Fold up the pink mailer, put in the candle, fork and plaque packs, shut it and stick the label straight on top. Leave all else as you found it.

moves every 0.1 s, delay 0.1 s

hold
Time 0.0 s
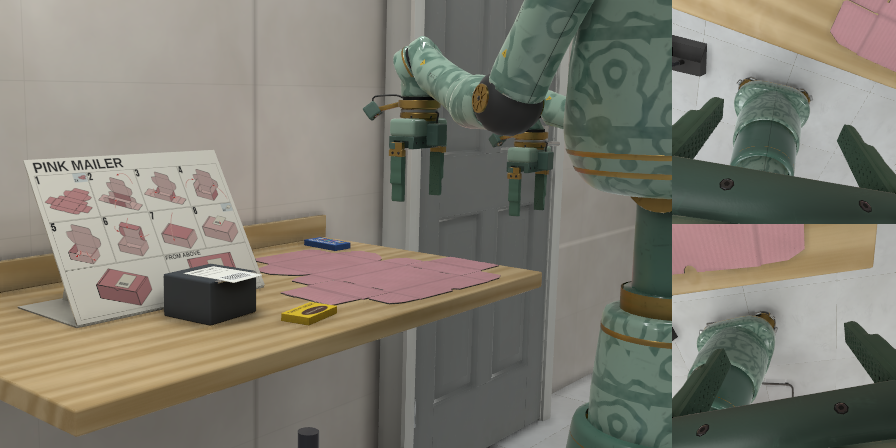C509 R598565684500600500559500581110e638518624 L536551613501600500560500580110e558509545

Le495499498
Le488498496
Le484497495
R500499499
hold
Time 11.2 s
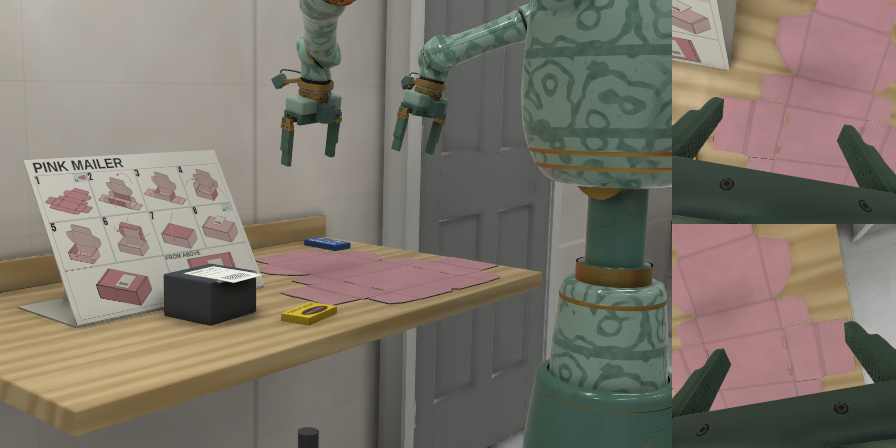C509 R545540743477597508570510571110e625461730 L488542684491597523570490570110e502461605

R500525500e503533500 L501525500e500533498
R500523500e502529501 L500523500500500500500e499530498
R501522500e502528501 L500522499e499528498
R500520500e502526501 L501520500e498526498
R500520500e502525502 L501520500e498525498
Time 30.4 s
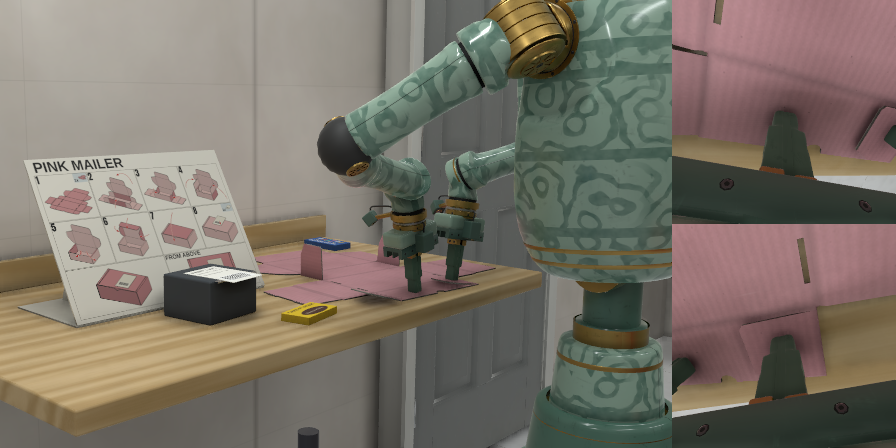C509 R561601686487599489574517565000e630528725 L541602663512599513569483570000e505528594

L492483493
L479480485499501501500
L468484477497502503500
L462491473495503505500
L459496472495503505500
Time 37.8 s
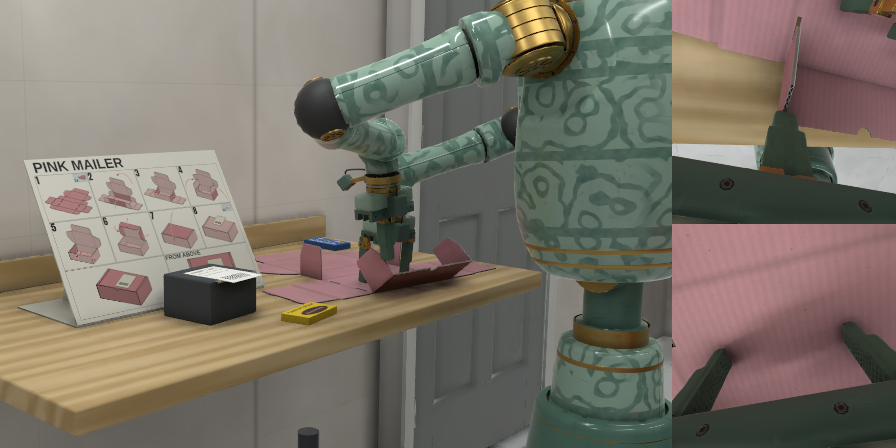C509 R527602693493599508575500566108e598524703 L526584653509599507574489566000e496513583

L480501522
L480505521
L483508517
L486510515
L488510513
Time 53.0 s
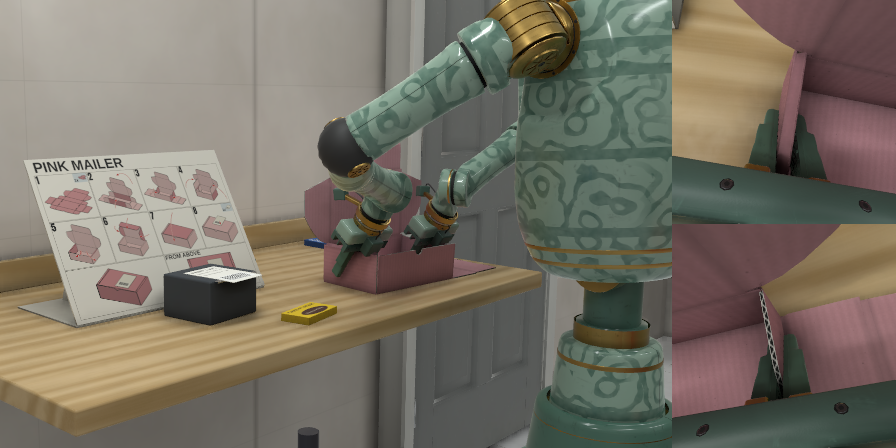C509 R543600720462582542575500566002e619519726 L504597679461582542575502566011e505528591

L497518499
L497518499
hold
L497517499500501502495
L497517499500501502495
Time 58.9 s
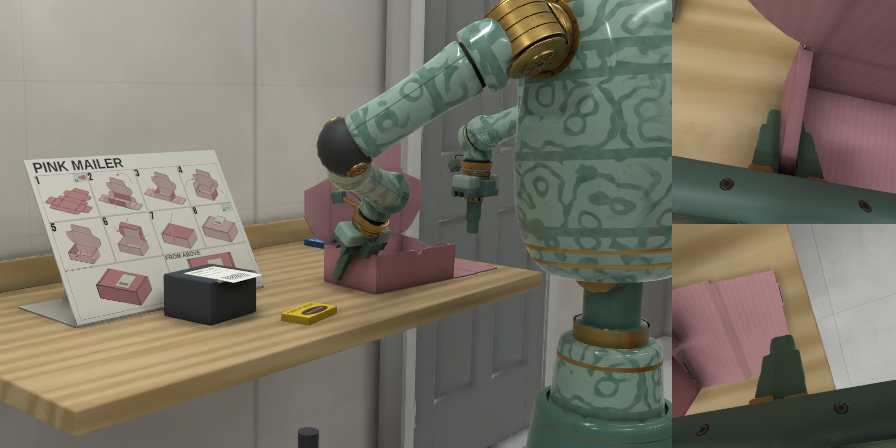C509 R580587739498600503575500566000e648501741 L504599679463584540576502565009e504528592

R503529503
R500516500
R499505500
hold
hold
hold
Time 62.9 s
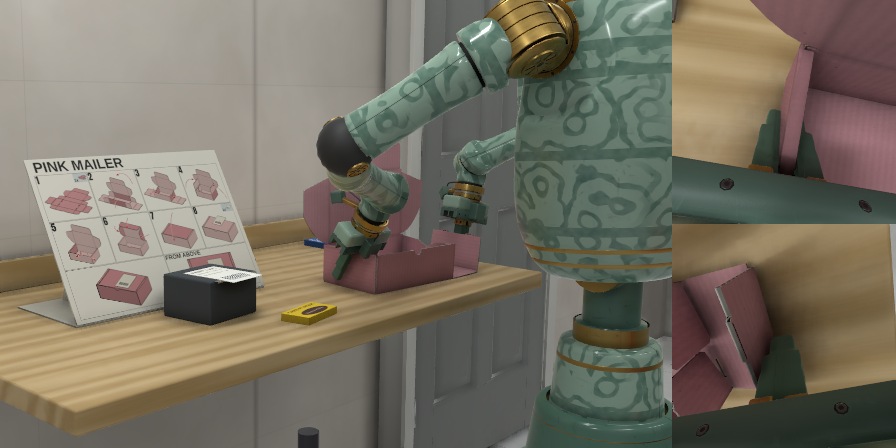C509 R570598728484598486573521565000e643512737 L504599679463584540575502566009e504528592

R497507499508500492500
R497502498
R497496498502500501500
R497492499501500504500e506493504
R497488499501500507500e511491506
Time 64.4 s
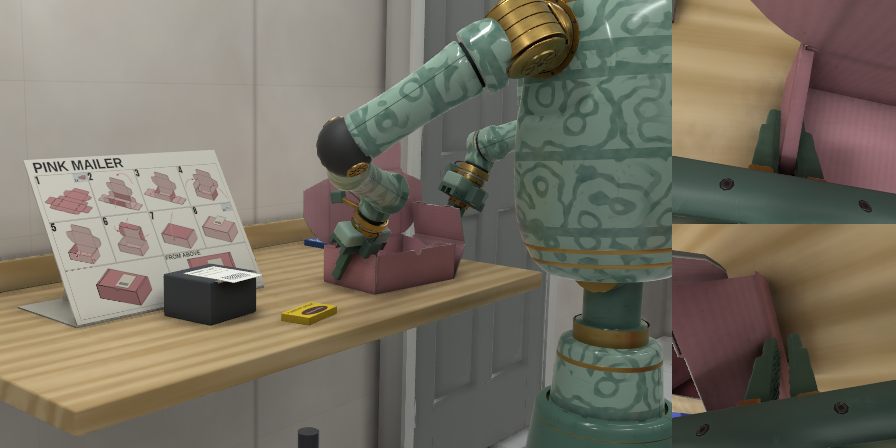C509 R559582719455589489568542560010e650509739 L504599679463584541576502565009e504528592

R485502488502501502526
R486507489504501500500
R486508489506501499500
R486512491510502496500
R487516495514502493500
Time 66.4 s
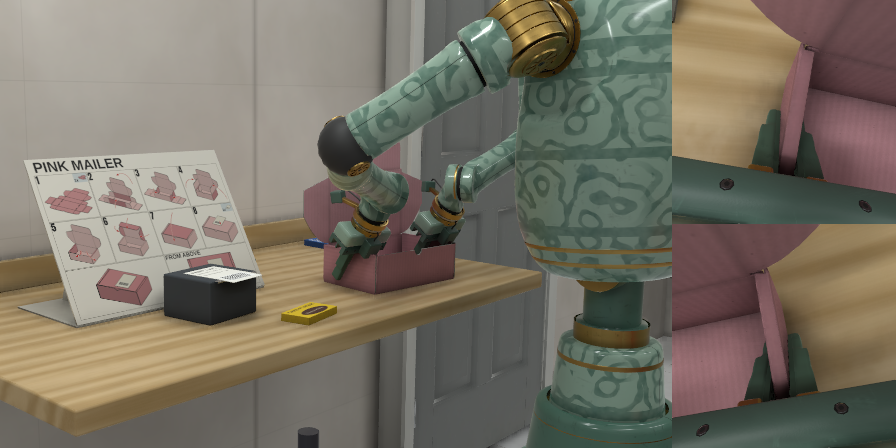C509 R546597717463582544575498566010e623522726 L504599679463584540575502566009e505528592

R501517504
hold
R501517504502500499495
R501516504502500499495
R501516504503500500495
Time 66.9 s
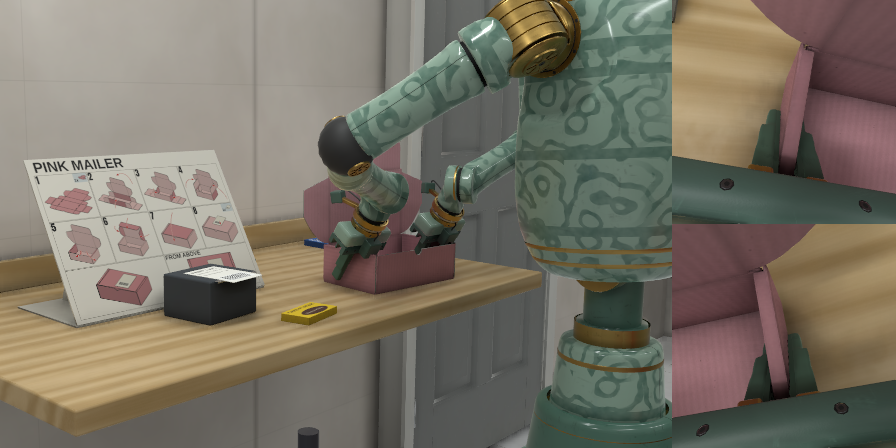C509 R546598716464583543575498567010e623523726 L504599679463584540575502566009e505528592

hold
R500516504503500500510
R500516504503500500505
R500515504503500500500
R500515505
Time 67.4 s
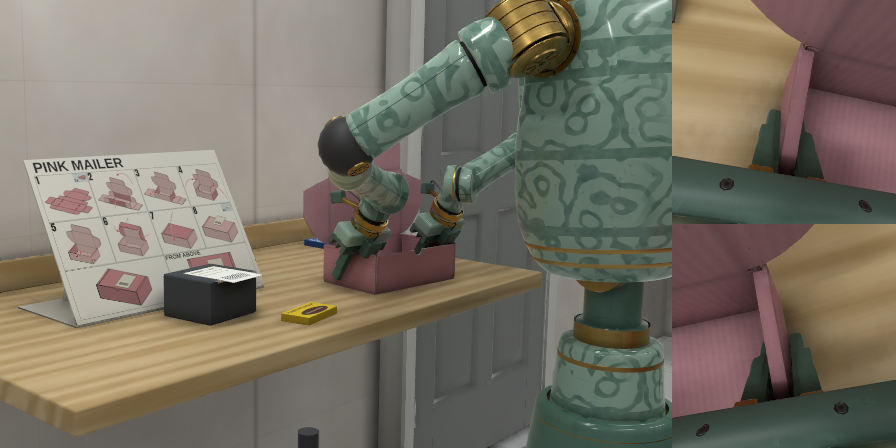C509 R546598716465583542575498567014e623523726 L504599679463584540575502566009e505528592

hold
hold
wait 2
R499506505504500502520 L500502499502500504525
R499498505 L503497498
R499494505e500497502 L503494498502500504500
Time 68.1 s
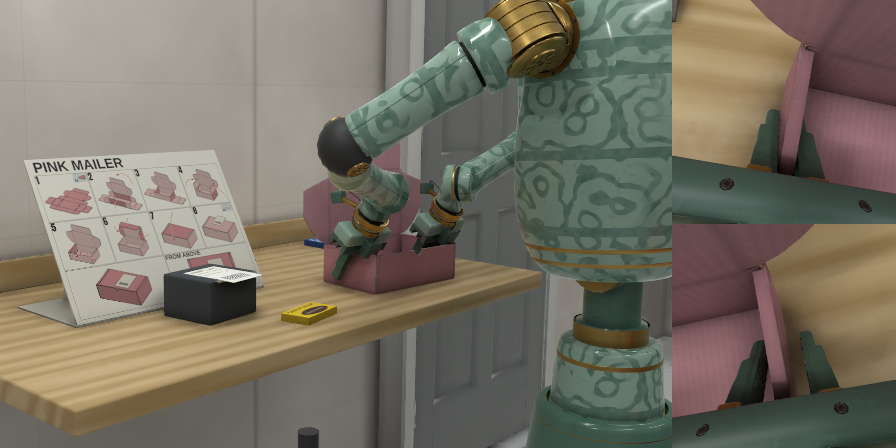C509 R546598716466584542574497567034e623522726 L504599679462583540575502566027e505528592

R500492502 L503493498
R503486497499500501500 L504484495500500499500
R507478492496500499500 L507474490498500495500
R510468491493500496500 L508461488495499493500
R512461491490501494500 L507453488493500492500e485472497
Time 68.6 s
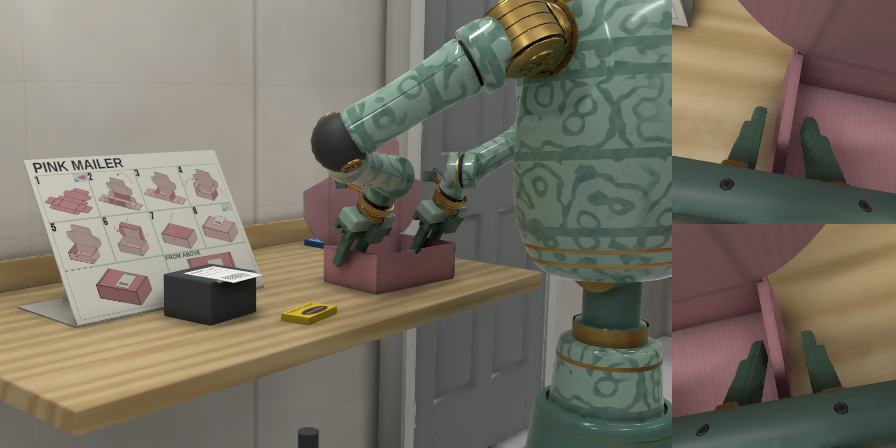C509 R548590715465585541574498567034e624519729 L507589676465585539575501566034e503526589

R515459500490501493500 L505450489492501492500e484467499
R517462510491500493540 L502451487491503493500
R520469522494500495540 L501465480491508495500
R522475531497500497539 L502482473491514497540
R523477535 L502493469492517498540
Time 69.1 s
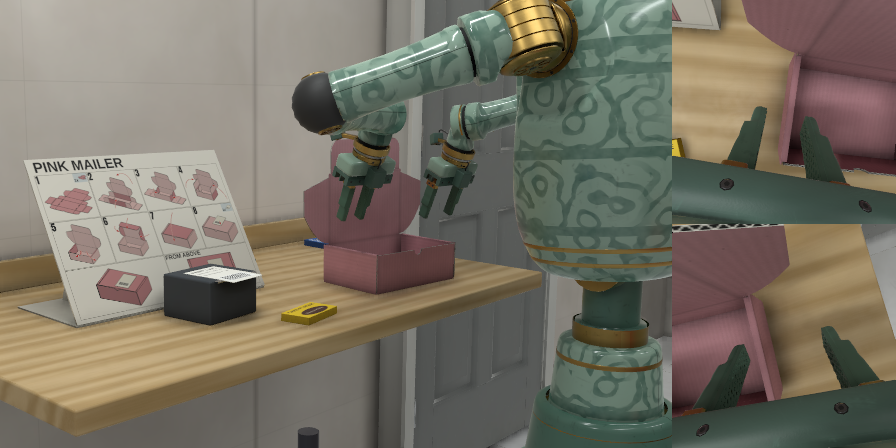C509 R557570721474592529575500566074e632506737 L509567667477593529580501560035e495511585

R523477536 L501498467493518499530
R523479535e534481508 L501501467494518499500
R522480534 L501502468493518499500
R518483528 L499501469493518499500
R513488520 L497501470494518499500
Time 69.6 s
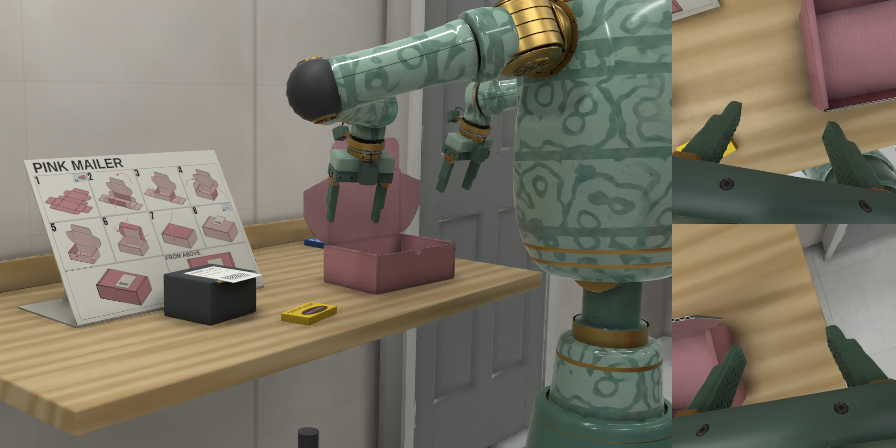C509 R569559740475593528575500567078e650496742 L509566650487596523595505529078e494506570

R507494511 L494501470494517499500
L492501471494517500500
L489501473493518500500
L487501474493518499500
R501500500 L484501474494517499500
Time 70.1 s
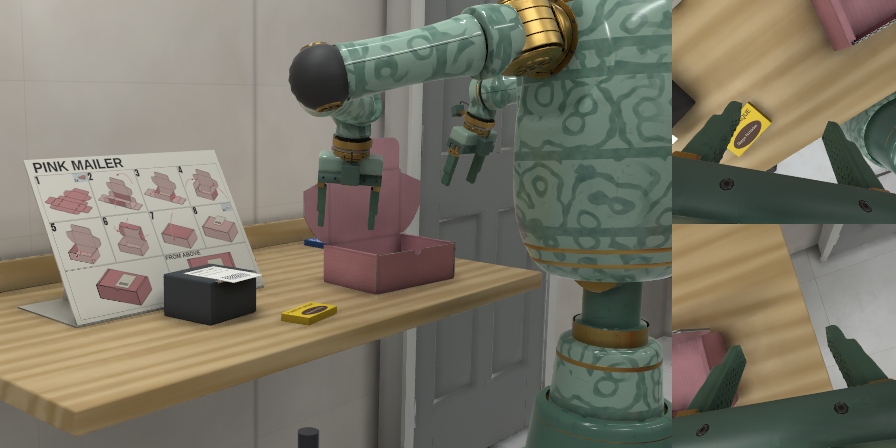C509 R571557744475593528575500567078e655494742 L505567635495599515600506495078e495502557

L483501474494517500500
L482502475494518500500
L481504476493518500500
L481513477493517500500
L482523478494516499500
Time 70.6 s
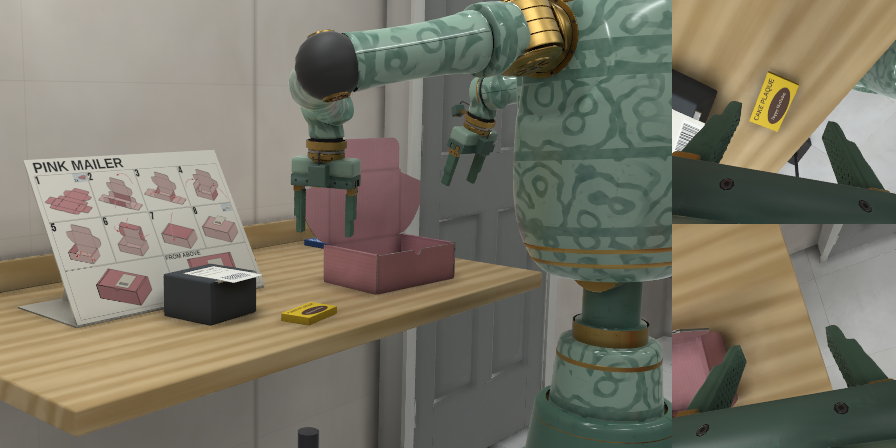C509 R571557744475593528575500567078e655494742 L496568621499600505593502463078e498498548

L488537485496511499500
L494546493499505500500
L498542498
L500531500500500501500
L501517500
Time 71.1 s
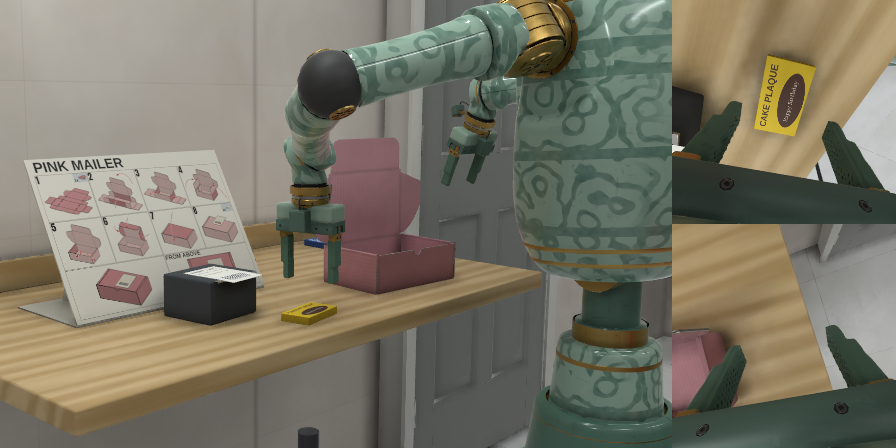C509 R571557744475593528575500567078e655494742 L491588616501600500587499450078e499504549

hold
hold
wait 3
R501500499 L501499499
hold
hold
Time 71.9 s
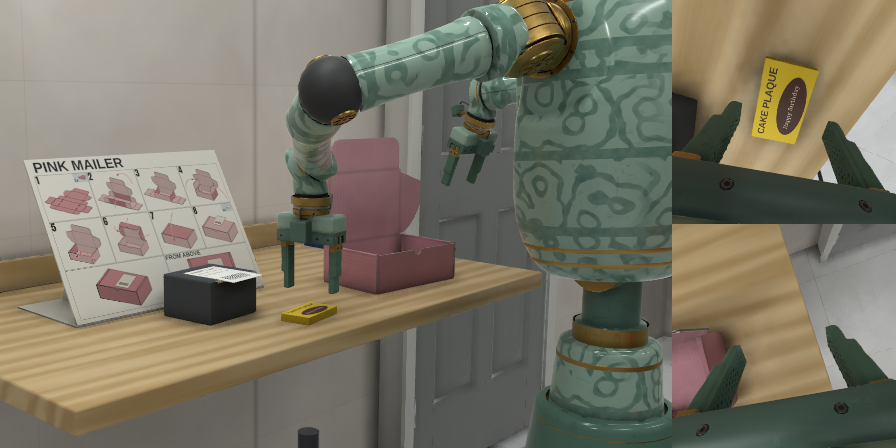C509 R571557743475593528575500567078e655494742 L491591616501600500587499450078e499506550

hold
L500507502
L500515503500501500500
L501519502
L501519501
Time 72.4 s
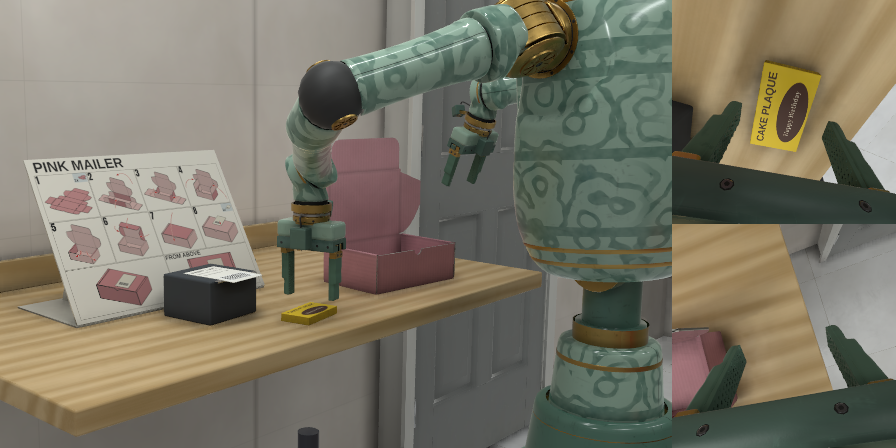C509 R572557743475593528575500567078e655495742 L491595616501600500586499450078e499508552

L500518501
L500515500
L500508500
hold
hold
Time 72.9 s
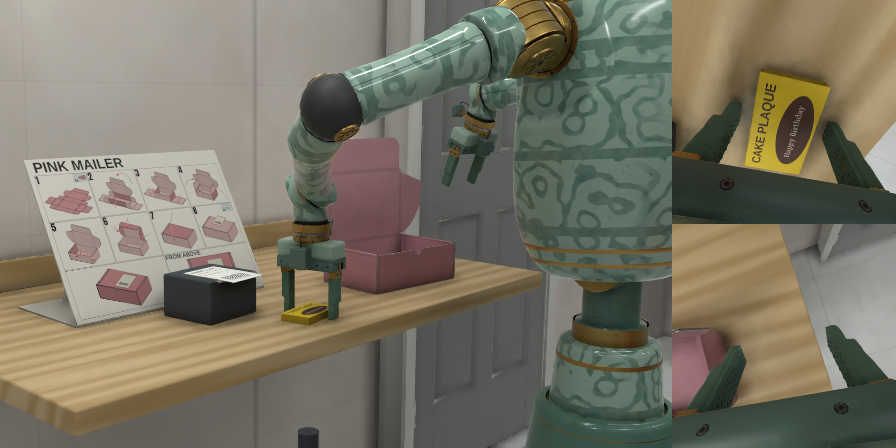C509 R572557743475593528575500567078e655495742 L491603617501600500586499450078e499512554

L500500500500500500472
L500500500
hold
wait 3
L500497500
L501488500
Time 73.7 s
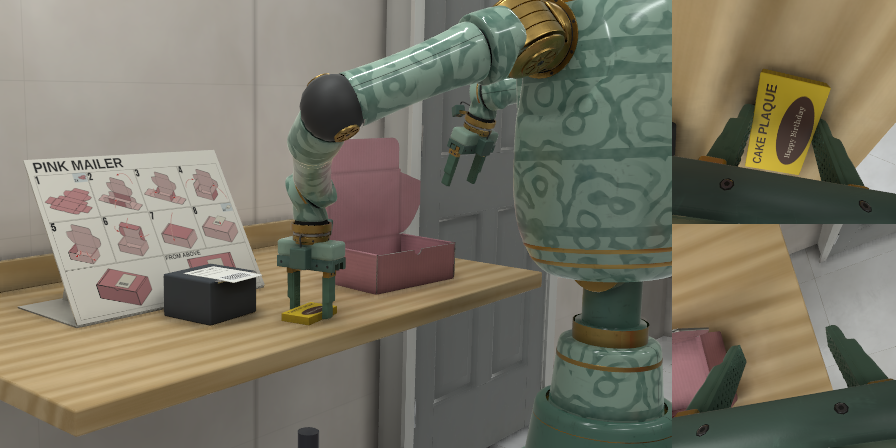C509 R572557743475593528575500567078e655495742 L491603617501600500586499450055e499512554

L501479499
R501499500 L500476499
L500478500500500500500
L500487500
hold
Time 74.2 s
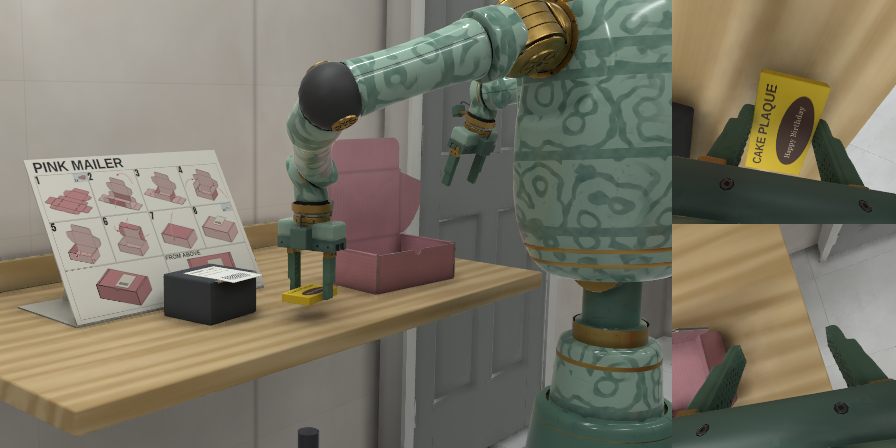C509 R572557743475593528575500566078e655494742 L491593617500600500586500450055e499508551

hold
hold
L501485500
L502470502
L507463510500501500500e495485502
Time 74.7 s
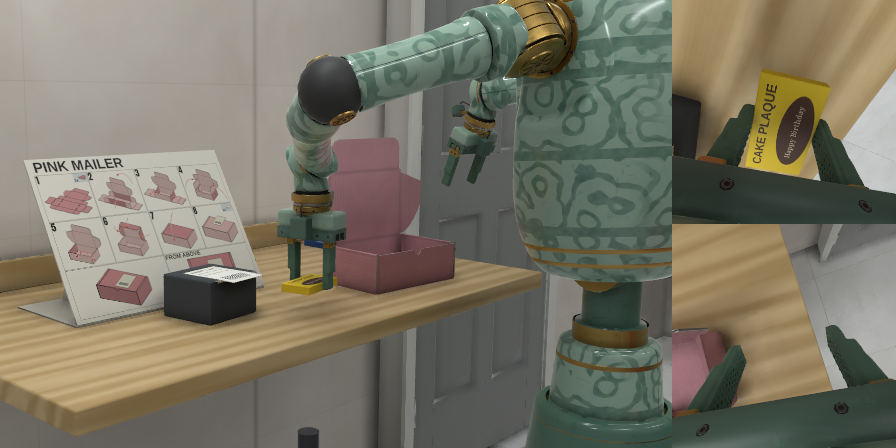C509 R572557744475593528575500567078e655494742 L491588617500600500586500450055e499506551

L513465522500503500500
L520478535500504500500
L525491544500505499500
L527498547499506500500
L528498548500506500500
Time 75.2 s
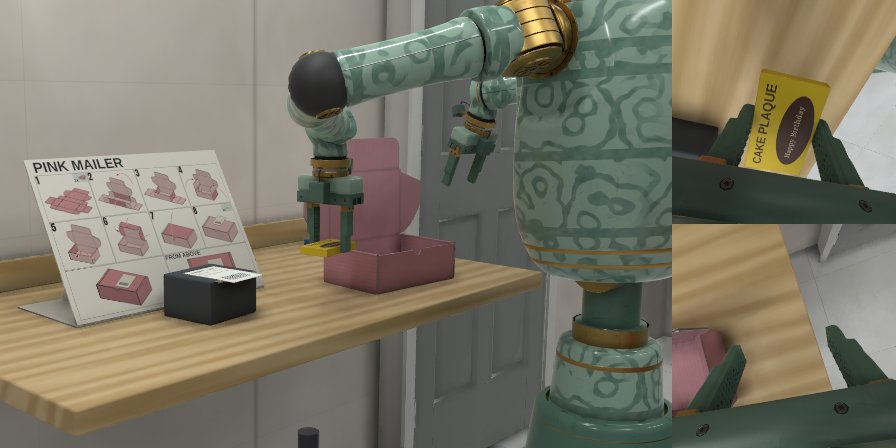C509 R572557743475593528575500566078e655495742 L500576633501600500583499444055e495504560

L528498548501505500500
L528499548501506500500
L528499548500506500500
L527498547500506500500
L527498547501506500500
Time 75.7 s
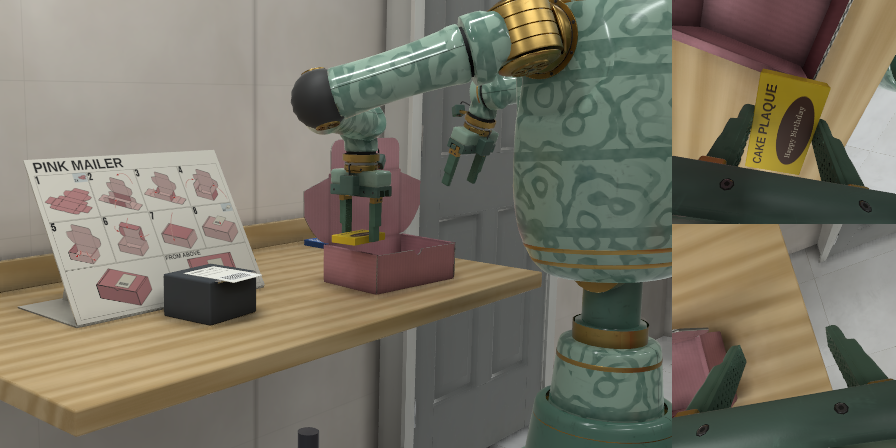C509 R572557744475593528575500566078e655495742 L515576659501600499576499435055e495509588

L527499548501505500500
L528499548501505500500
L527501546501506501500
L522511538501505501500
L516523528501503500500
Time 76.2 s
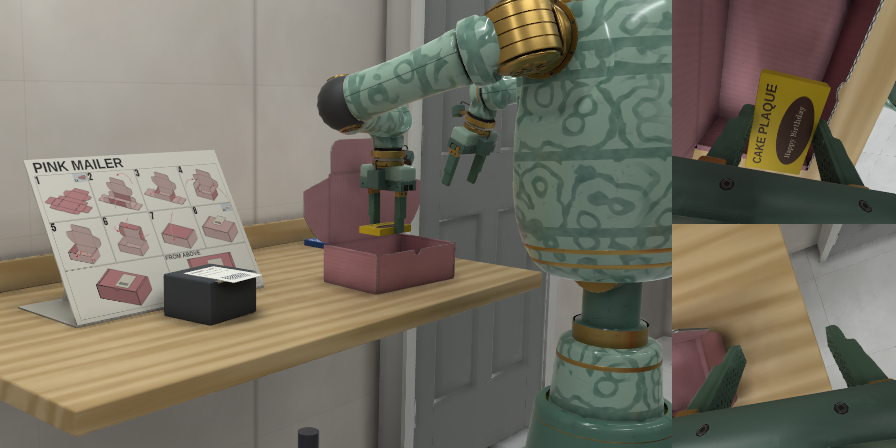C509 R572557744475593528575500566078e655495742 L529576685500600499569499428055e504511615

L508535514501502500500
L502541504
L499539499
L499532499
L499522499
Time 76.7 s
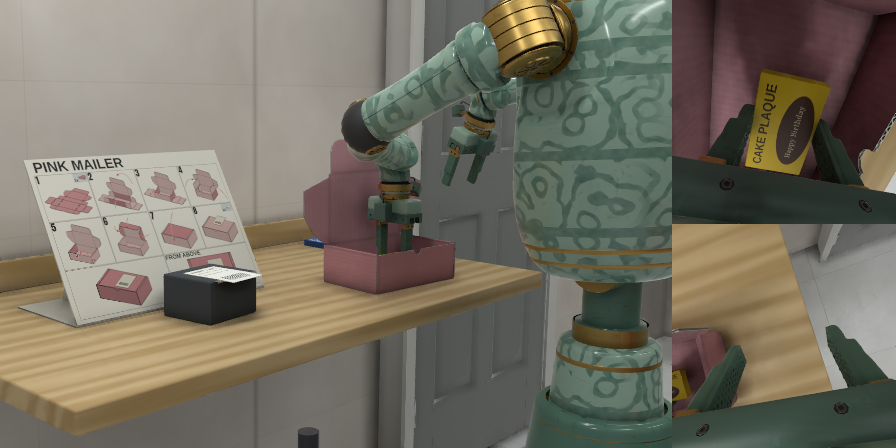C509 R572557743475593528575500567078e655495742 L532595691501600499567499426055e515521623

L499513498
L500509499
L500508499
L500505499
L499501499500500500512
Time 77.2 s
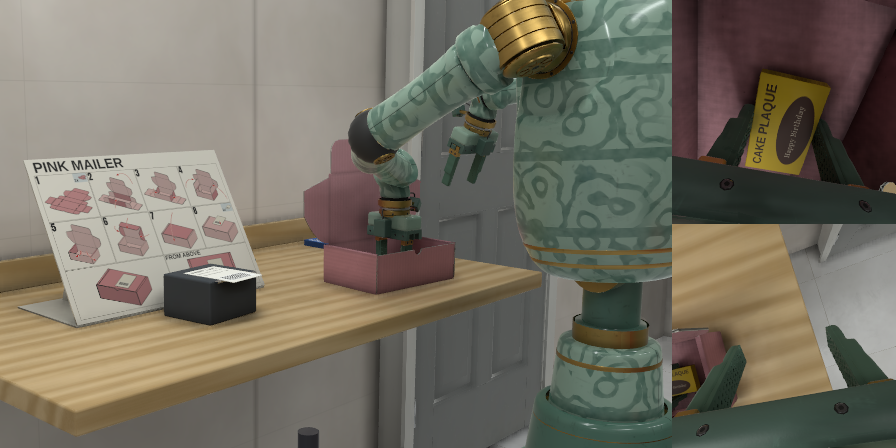C509 R572557744475593528575500566078e655495742 L532602690500600500567499426055e518525623

hold
L500499500
hold
L500498500
L500486500
L500471499
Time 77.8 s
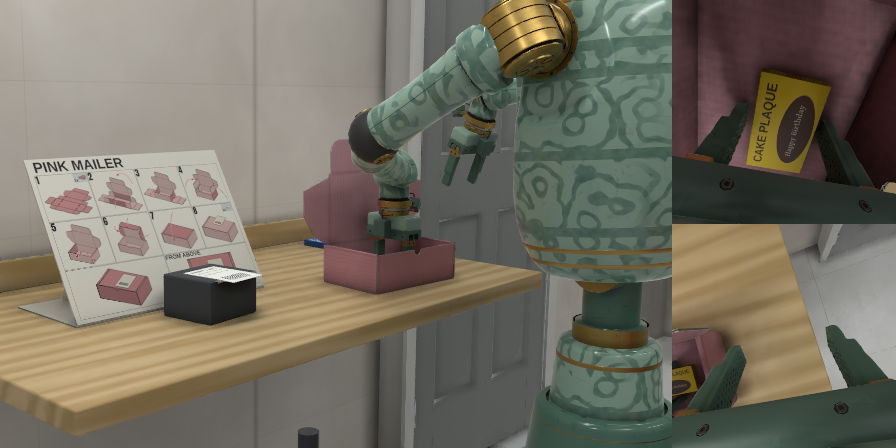C509 R572557744475593528575500566078e655495742 L532601690501600500567499426067e518525623

L500457499
L500449499500499500500
L496450496501494500500
L491457493502489500506
L487469490504485499500
